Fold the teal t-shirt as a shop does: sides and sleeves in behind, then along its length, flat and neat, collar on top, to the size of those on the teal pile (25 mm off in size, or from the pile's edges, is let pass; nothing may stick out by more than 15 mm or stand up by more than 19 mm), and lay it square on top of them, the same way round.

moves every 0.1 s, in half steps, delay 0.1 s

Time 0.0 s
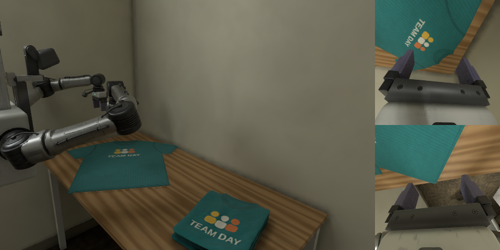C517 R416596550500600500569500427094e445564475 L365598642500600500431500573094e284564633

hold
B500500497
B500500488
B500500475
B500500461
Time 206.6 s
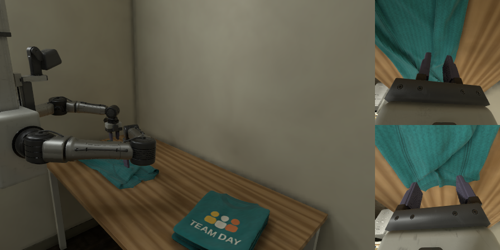C517 R435654559502600502570498571075e459600481 L386645633500600500584500555029e305591629

R535526478498504502500
R527526483
R519520489498502502500
R510514495
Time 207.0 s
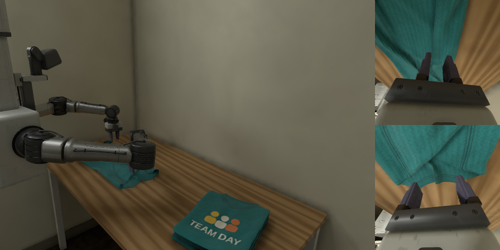C517 R441659555500600500571500570075e460601477 L387645633500600500584500555029e305591629

R506510496
hold
hold
hold
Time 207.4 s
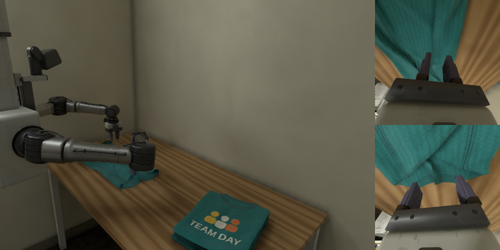C517 R441660555500600500571500570075e460602476 L387645633500600500584500555029e305591629

R500504500500500500496
R500510498
R500520496500502500500
R500528496
R500534496500502500496
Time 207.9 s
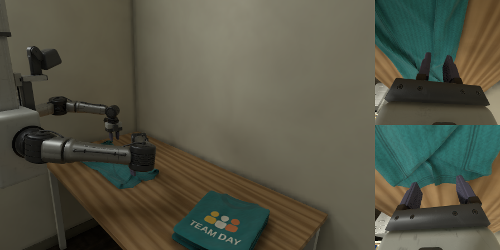C517 R441663554500600500572500570071e459604476 L387645634500600500584500555029e305591629

R500534494500502500496
R502532494500500500496
R502530494500500500496
R500524496
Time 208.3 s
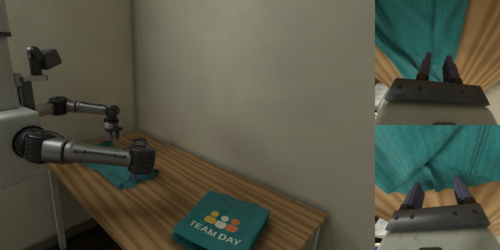C517 R442671553500600500572500569063e459607475 L387645633500600500584500555029e305591629

R500514498
R500506500
R500504500500500500504
R502504498
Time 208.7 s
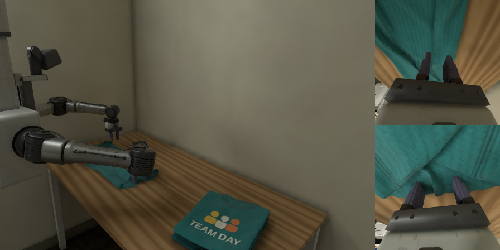C517 R442672553500600500572500569064e459607475 L387645634500600500584500555029e305591629

R504504496500500500508
R506504492
R511504487500502498511
R515504481
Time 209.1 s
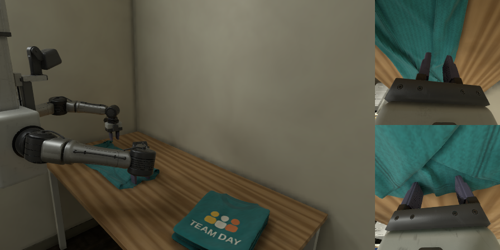C517 R443672552500600500573500569076e459607474 L387645634500600500584500555029e305591629

R519504479500500500504
R523504475
R526504471500500498504
R528504469
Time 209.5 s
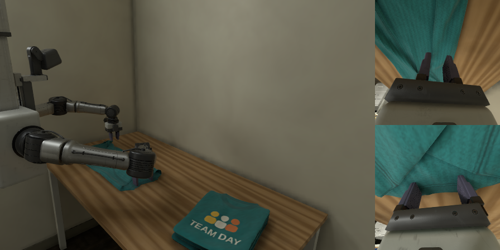C517 R447672547499600500573500568084e459607469 L387645634500600500584500555029e305591629

R528504467498500498504
R528504467
R528504467500500500504
R528504469
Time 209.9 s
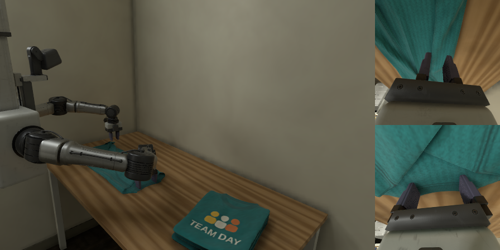C517 R453672541499600500573500568091e459606462 L387645634500600500584500555029e305591629

R528504469e499486476
R528504469e497490472
R530504467e497492474
R528504467e495498472
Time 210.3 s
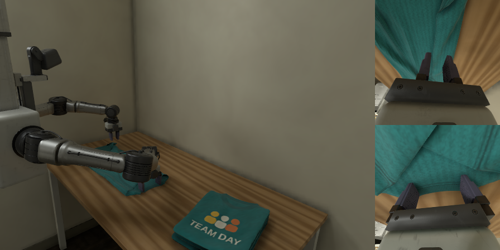C517 R458672536499600501573500568091e459604457 L387645634500600500584500555029e305591629

R528504467e495498472
R528504469
R528504469
R528504469
